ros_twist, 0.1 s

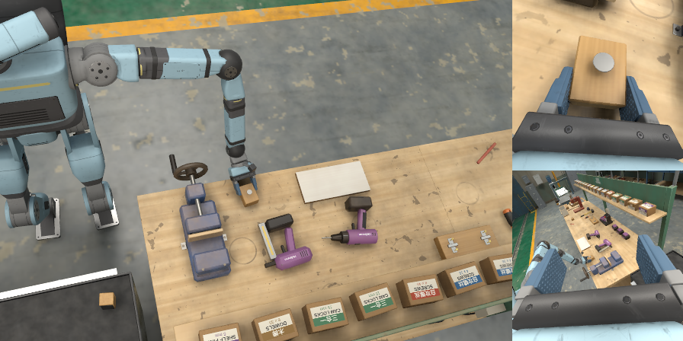R 383 -92 849, 38 92 -7, 92 -39 -11, 94. L 369 761 26, 86 12 -50, 13 -99 -1, 60. Camera 1060 315 1891, -37 24 -90, 25 95 16

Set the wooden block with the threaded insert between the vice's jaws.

right_twist: {linear: {x: 0.000, y: 0.000, z: 0.000}, angular: {x: 0.00, y: 0.00, z: 0.00}}
right_gripper: {position: 0.094}
left_twist: {linear: {x: -0.002, y: -0.002, z: 0.121}, angular: {x: 0.00, y: 0.00, z: 0.00}}
left_gripper: {position: 0.050}
